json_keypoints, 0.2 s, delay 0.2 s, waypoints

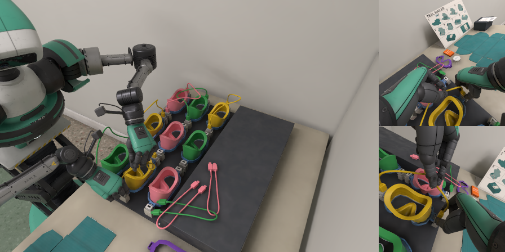R 478 -12 1, 1 26 -96, 100 0 1, 1, tips 19 36 123, 16 60 125, 6 44 63, -11 43 57, -22 42 52. L 504 40 88, -11 -28 -95, -93 38 0, 0, tips 15 -39 126, 17 -54 126, 6 -44 67, -10 -42 59, -22 -41 54. Base. Camera 913 -329 740, -36 64 -67, 87 49 0
{"right": {"points": [476.8, -43.7, 117.2, 467.3, -12.2, 1.4, 488.3, -12.2, 1.6], "thumb": [18.6, 36.3, 123.4], "index": [15.7, 60.3, 125.2], "middle": [6.3, 44.3, 63.2], "ring": [-10.5, 42.8, 56.6], "little": [-21.9, 41.5, 51.6]}, "left": {"points": [517.6, 73.6, 202.8, 494.8, 44.0, 88.3, 513.4, 36.4, 88.4], "thumb": [15.1, -39.2, 125.7], "index": [16.7, -53.7, 126.2], "middle": [6.5, -43.6, 66.8], "ring": [-9.7, -41.5, 59.3], "little": [-21.5, -40.5, 53.8]}, "base": [0.0, 0.0, 0.000]}

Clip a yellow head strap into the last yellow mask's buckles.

{"right": {"points": [477.7, -44.5, 116.9, 466.9, -13.1, 1.0, 490.1, -13.1, 1.2], "thumb": [18.6, 35.3, 123.4], "index": [15.8, 61.5, 125.3], "middle": [6.2, 44.3, 63.1], "ring": [-9.7, 42.8, 57.1], "little": [-21.5, 41.5, 51.6]}, "left": {"points": [517.9, 73.8, 202.7, 495.1, 44.2, 88.2, 513.6, 36.6, 88.2], "thumb": [15.8, -49.0, 122.8], "index": [18.2, -44.8, 123.5], "middle": [6.4, -43.6, 66.7], "ring": [-9.8, -41.0, 59.8], "little": [-21.0, -40.3, 54.0]}, "base": [0.5, 0.2, 0.000]}
